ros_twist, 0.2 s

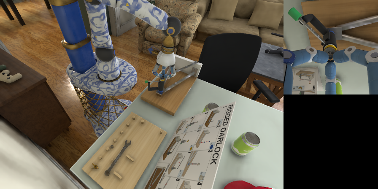R 431 3 925, -1 1 -100, 63 77 0, 10, tips 0 -13 132, 11 7 133, -11 6 132. Base. Camera 605 -555 1407, -32 60 -74, 87 49 2

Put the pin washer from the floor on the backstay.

twist: {linear: {x: 0.003, y: -0.004, z: -0.006}, angular: {x: 0.00, y: 0.00, z: 0.00}}
gripper: {position: 0.000}
thumb: {thumb_x: 0.000, thumb_y: 0.000, thumb_z: 0.000}
index: {index_x: 0.000, index_y: 0.000, index_z: 0.000}
middle: {middle_x: 0.000, middle_y: 0.000, middle_z: 0.000}
cmd_vel: {linear: {x: 0.000, y: 0.000}, angular: {z: 0.00}}
